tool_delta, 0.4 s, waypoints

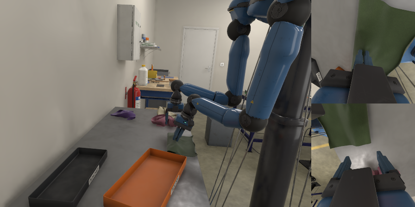R 133 397 1124, 0 100 0, -100 0 8, 80. L 133 431 975, -34 94 3, 94 35 -7, 8. Base. Camera 469, 1 24 97, 100 -5 0

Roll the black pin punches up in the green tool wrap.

R499501500 L499500503500500500501 B500500500
